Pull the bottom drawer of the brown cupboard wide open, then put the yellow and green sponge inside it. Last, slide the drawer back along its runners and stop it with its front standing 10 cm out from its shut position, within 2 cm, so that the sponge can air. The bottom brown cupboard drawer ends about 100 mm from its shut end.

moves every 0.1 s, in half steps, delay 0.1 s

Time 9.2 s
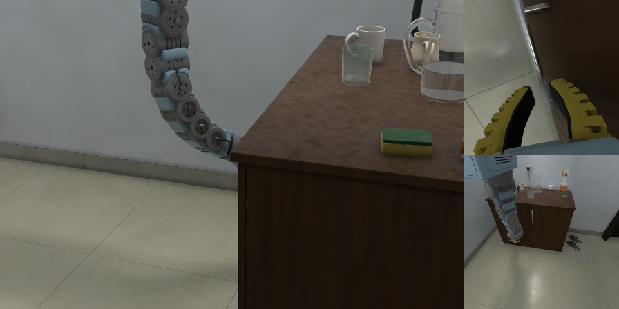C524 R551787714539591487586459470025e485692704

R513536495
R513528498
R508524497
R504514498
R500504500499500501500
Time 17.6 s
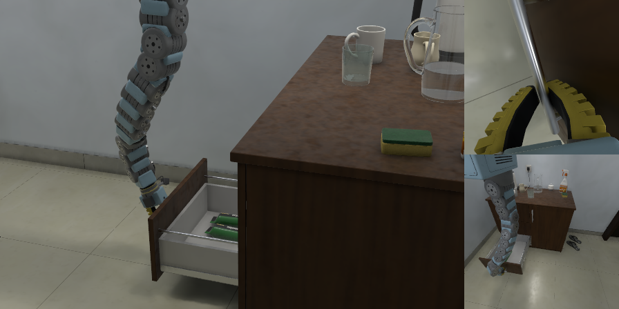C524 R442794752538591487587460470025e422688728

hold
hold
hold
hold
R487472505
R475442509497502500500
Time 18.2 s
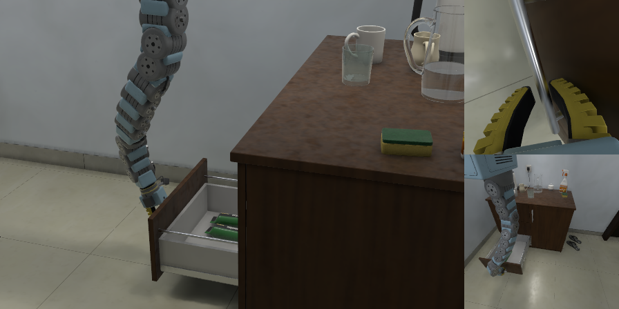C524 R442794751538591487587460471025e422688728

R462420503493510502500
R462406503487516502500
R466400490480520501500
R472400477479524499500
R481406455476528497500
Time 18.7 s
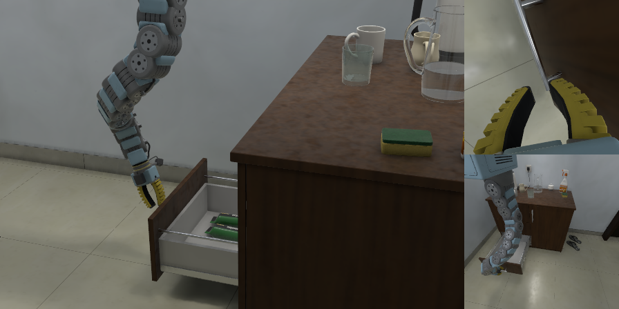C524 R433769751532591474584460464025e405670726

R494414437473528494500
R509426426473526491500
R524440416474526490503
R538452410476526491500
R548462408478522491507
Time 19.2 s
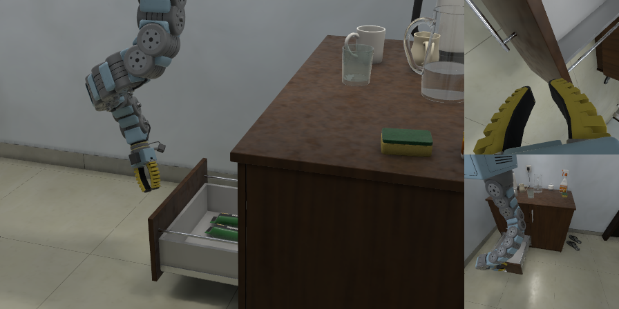C524 R433750734526583451573450454025e402661723

R559468410481518491500
R564474414484518493503
R569480417486516495500e530520471
R574484421488514495500
R577484421490512496500
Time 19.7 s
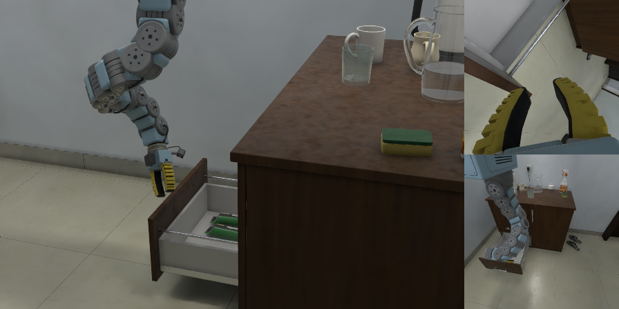C524 R449742710519574435562440450037e407662716

R577484424491512497506
R577486424491510497500
R577486421493510496500
R575484420493510496500
R574482421493508496506
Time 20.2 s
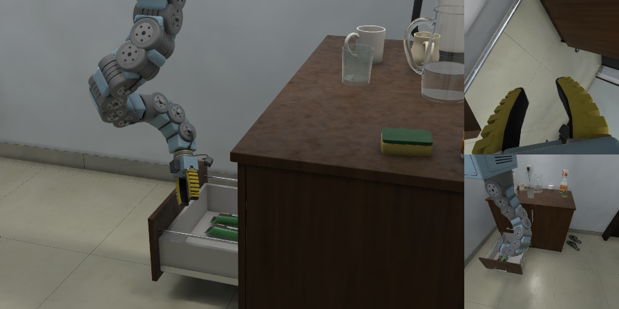C524 R471738686512568428554435447044e420672705

R567482426494508497500
R560482427494506497503
R553480429493506496500
R541478429493506496500
R536478429493504496503
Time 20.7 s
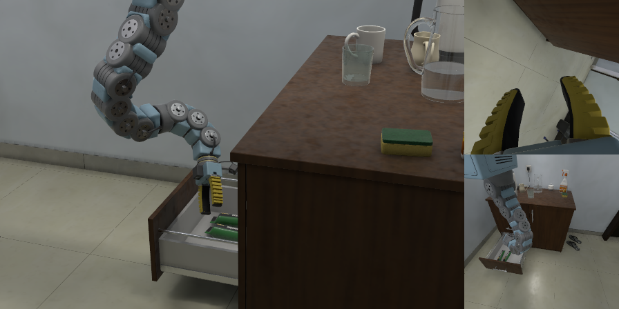C524 R488733666507564424548431446055e432677694

R530476427491504495500
R526470423490504493500
R520468423490504493503
R513466425491504492500
R507464428491502492503
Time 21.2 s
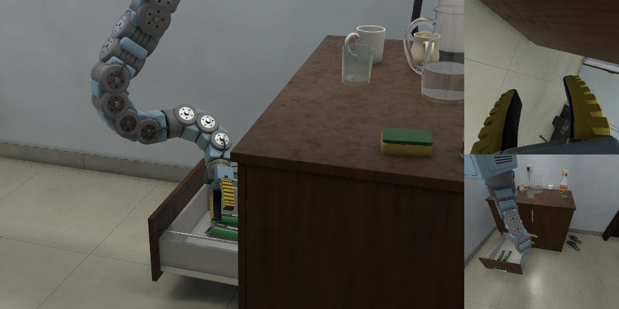C524 R494726645505559419543425449062e436676686

R500462429491502492500
R498462432491502492500e486482476
R496464434491500492500e487482479
R494464437493500493500e485478481
R491462439493500493500e485476484
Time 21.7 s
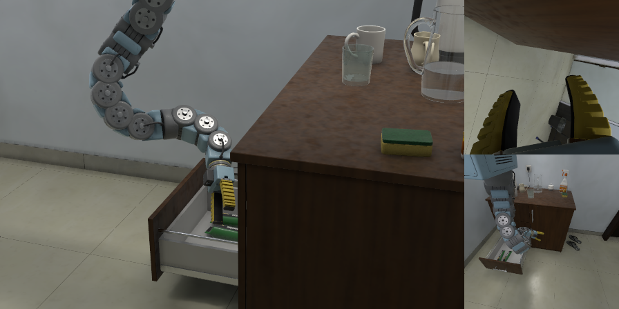C524 R494716626506553415537420453066e433671681

R489462441493500493503
R488460440493500493505e485476489
R487458438494500495500e487474488
R485458434494502495503e490478490
R485456434494502495500e491472481
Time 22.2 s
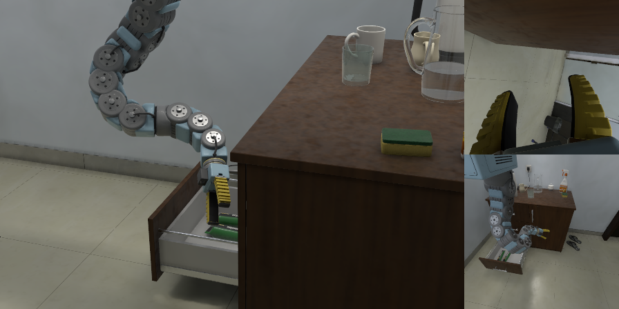C524 R491705610507548413532416456074e431665678

R482452431496500496500e489468479
R480448427497500494500e489472482
R477444422e497486486
R480436416498500496505e505494483
R480432413500502497500e512494473
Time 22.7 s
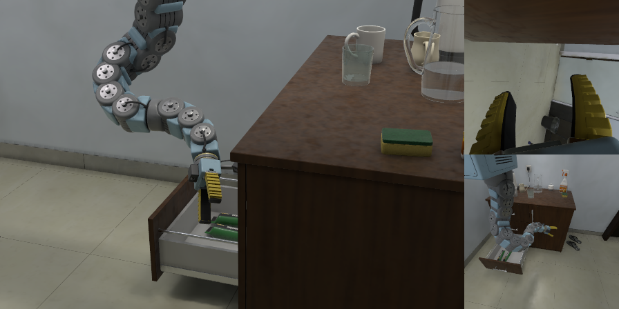C524 R486693593507546412528414457075e430660673

R483428413501502499503e512482451
R487426414504502501500e512464432
R489428415506502503503
R490428417510502504500
R492426418512504505503
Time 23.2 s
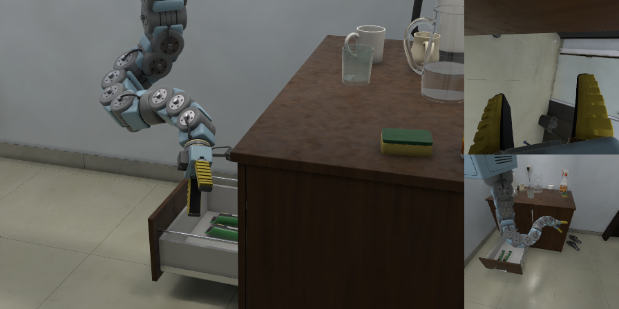C524 R481673567505552414527417451087e433649653

R497426421512504505500
R500430424513506507500
R502430428516506507500
R506428432517504508500
R510428433520504508500
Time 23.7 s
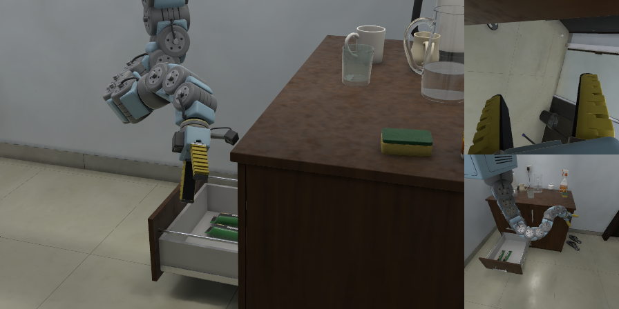C524 R480653546499563422530426440090e442632629

R515426437520506508500
R519430444520508505500
R524436454519506504500
R524442462519506504500
R526448469517506502500
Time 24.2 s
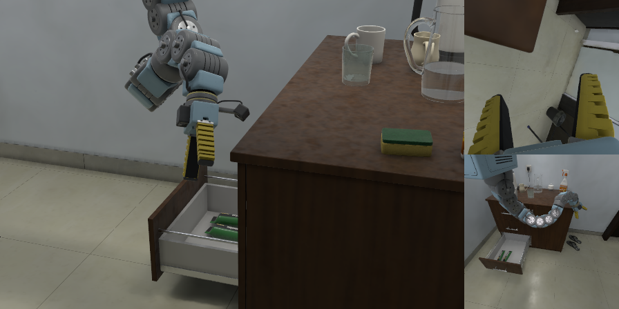C524 R485635530494577436530441425090e462612610

R529458478516506501500
R531462485514506500500
R531464488513506498500e586440487
R536464490514506497500
R550464500517506494500
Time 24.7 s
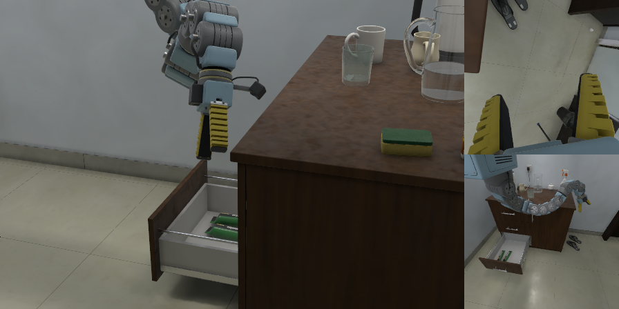C524 R491625525493585448526451417090e479599605

R561460505518508489500
R568462515519510488500
R585464530522512482500
R593470543523514478500
R595474550522516477500
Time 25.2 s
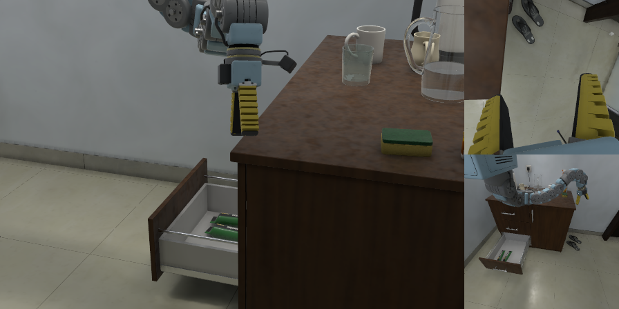C524 R511615529502594466512466407090e503576602

R594482555523516475500
R593486559525516477500
R593488562523516475500
R591492563523516475500
R581494559522516479500
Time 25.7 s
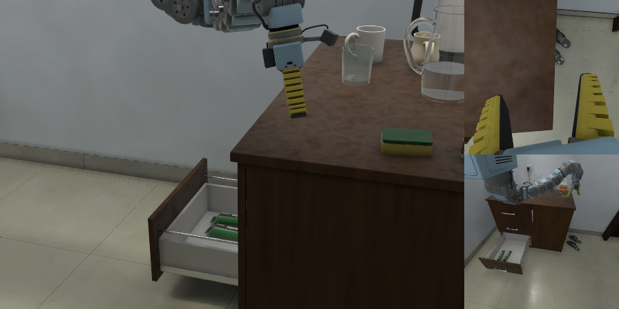C524 R537610544521597484491486401090e513565608

R565494544518512484500
R545496531514508488500
R520496516e504478507
hold
hold
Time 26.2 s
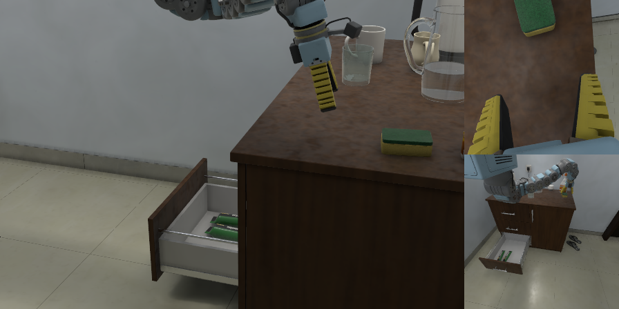C524 R550609553530595494482500402090e517560611

R499502499500500500500
hold
hold
B505500500
B518500500
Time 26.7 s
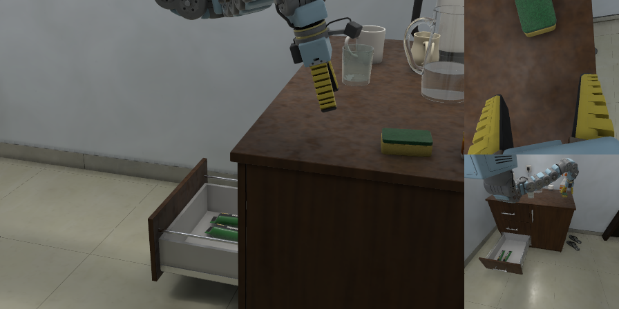C524 R550609553530595494482500402090e518560611

B535500500
B547500500
B552500500
B550500500
B541500500
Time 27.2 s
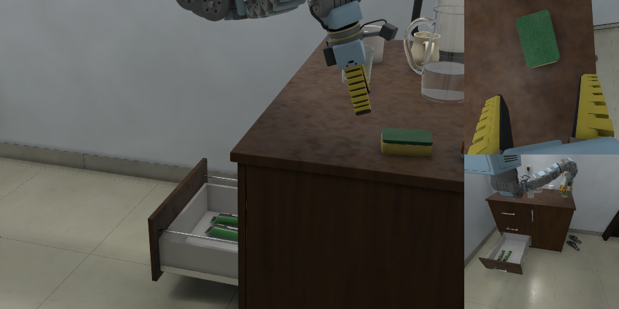C524 R571609546530595494482500402090e540560603

B527500500
B511500500
hold
hold
hold
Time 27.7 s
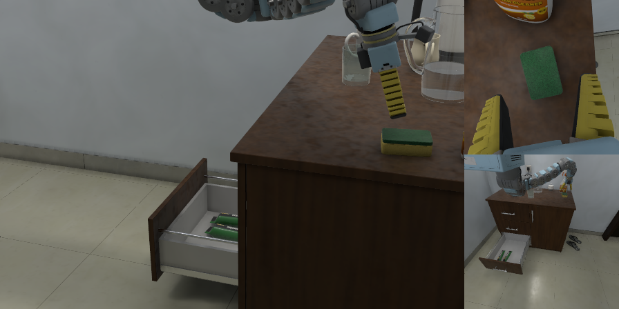C524 R580609543530595494482500402090e547560601

hold
hold
hold
R511520497
R523542496
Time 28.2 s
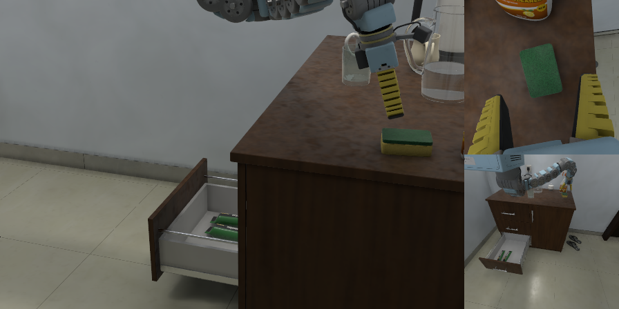C524 R581611543530595494482500402090e547560601

R523550499500502500500
R518548498
R515544495
R514542497
R513536498
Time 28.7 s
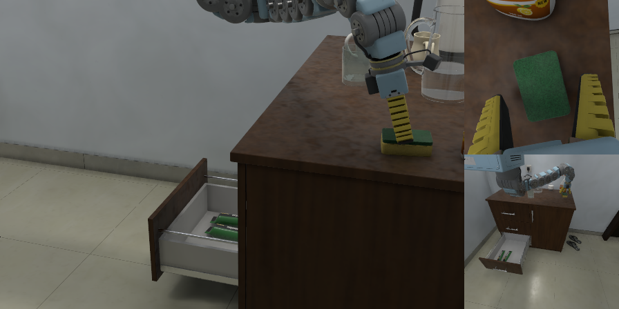C524 R586623542530595495481500402090e550566600

R510528498
R506514500
hold
hold
R500502500500500500460
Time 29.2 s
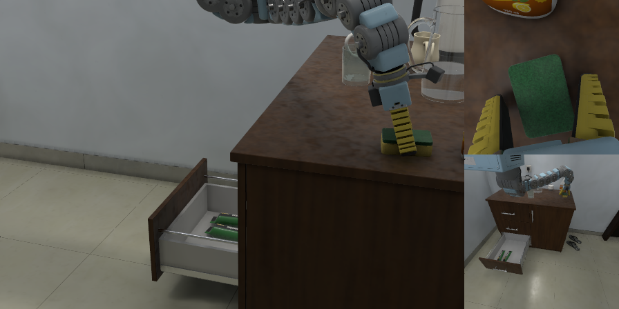C524 R587628542530595494481500402090e551569600

R500502500500500500460
R500500500500500500460
R500500500500500500472
hold
hold
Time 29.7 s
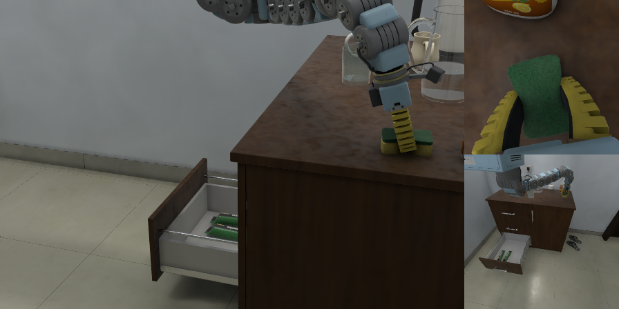C524 R587628542530595494481500402046e551569600

R499496501
R494470503
R492444503
R490434502
R490438499
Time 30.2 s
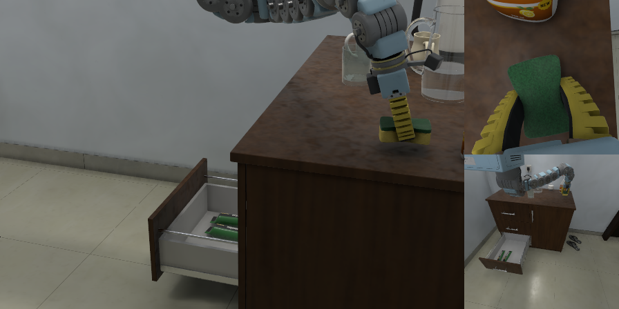C524 R586620543530595494481500402046e550566601

R493464502
hold
hold
hold
R501498499
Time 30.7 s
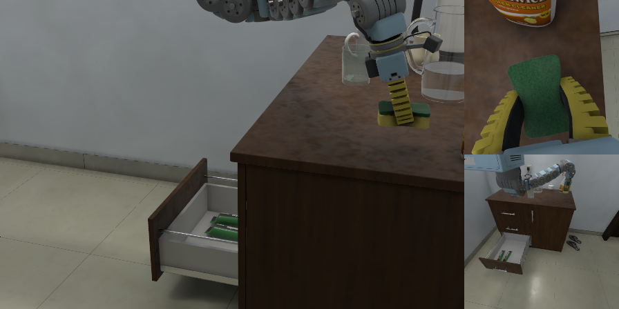C524 R585614543530595494481500402046e549562601

hold
B496500500
B485500500
B470500500
B456500500
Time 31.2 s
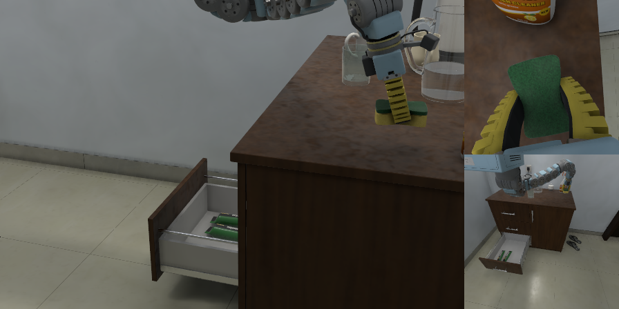C524 R580613545530595494481500402046e544561602

B447500499
B444500499
B446500500
B453500500
B464500500
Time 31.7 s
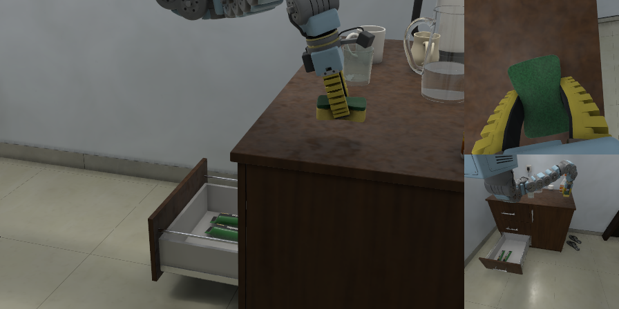C524 R551614554530595494481500402046e516561612

B479500500
R504498498
hold
hold
hold
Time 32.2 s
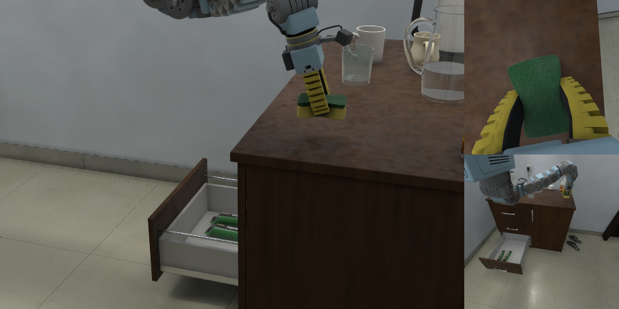C524 R547613556530595494481500402046e511561613

hold
hold
hold
hold
R475500482497502506500
R448500462495504514500
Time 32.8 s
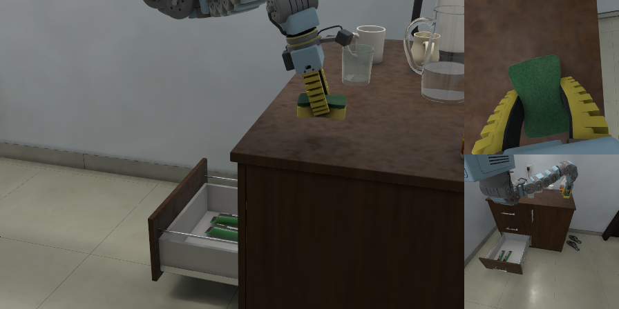C524 R546614555530595494481500402046e511562612

R425502446492506520500
R412502439491506522500
R404504438489506523500e475494471
R403506437487506523500e478498477
R407508441487506523500e478512477
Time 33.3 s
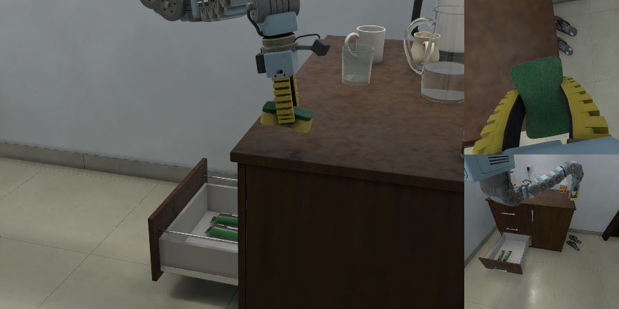C524 R526615542512598486477489403046e505561605

R402514444487508523500
R401522448485506522500
R401530457485506522500
R401546471485504519500
R407558485484502515500
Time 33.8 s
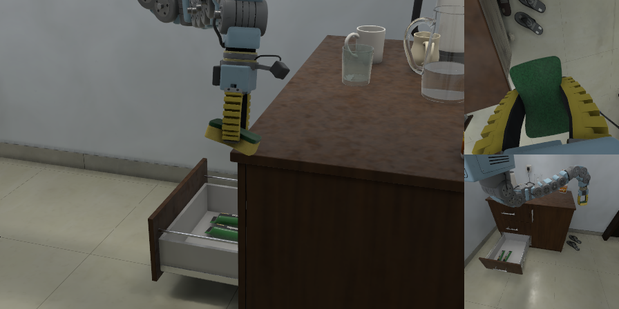C524 R499619527491596474475473407046e498569599

R428564504488502510500
R447562519490502507500
R460558523492500503500
R467556529493500502500
R476552535
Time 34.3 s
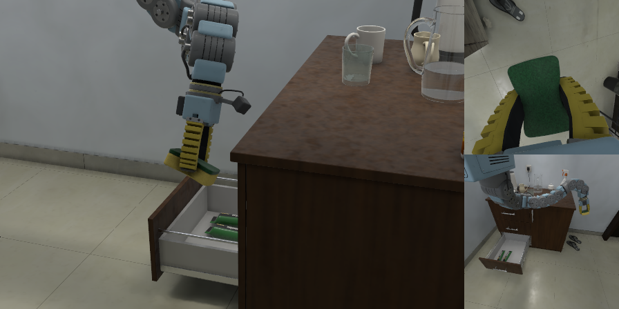C524 R480636529483592464477461411046e482597607

R481552537497500500500
R487546534e433550528
R489542536499500499500e424548517
R491544536e428544515
R494544538e437538515
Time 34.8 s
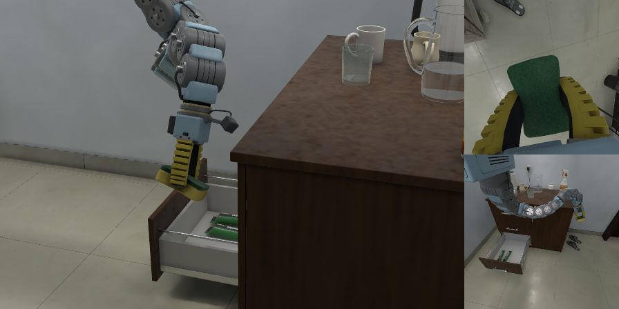C524 R475649539482590461477458412046e464610614

R496552548501500496500
R496564562
R497572577503500494500
R503572582
R506572582504500496500
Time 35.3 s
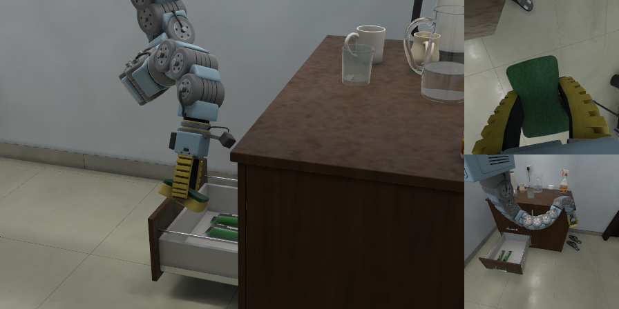C524 R475663554484590461476458413046e450619621

R508570582504500496500e469566539
R511566585504502496500
R513564586504502496500
R514564584504502496500
R514562584504502496500e485536546
